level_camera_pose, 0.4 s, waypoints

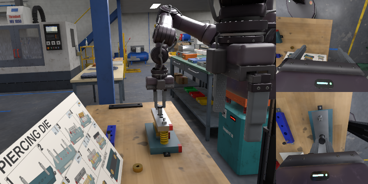R 81 278 848, 0 100 0, 100 0 6, 23. L 154 135 331, 0 100 1, 2 1 -100, 110. Base. Camera 431, -1 25 97, 100 4 0
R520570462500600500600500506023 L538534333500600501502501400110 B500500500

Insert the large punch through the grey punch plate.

R520572462500600500600500505000
